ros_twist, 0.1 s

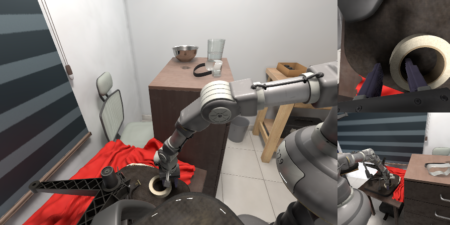R 556 -55 710, 0 0 -100, 95 31 0, 46. Camera 426 416 1434, 21 -82 -53, -97 -22 -4

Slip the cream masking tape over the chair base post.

twist: {linear: {x: 0.003, y: 0.000, z: -0.004}, angular: {x: 0.00, y: 0.00, z: 0.00}}
gripper: {position: 0.006}
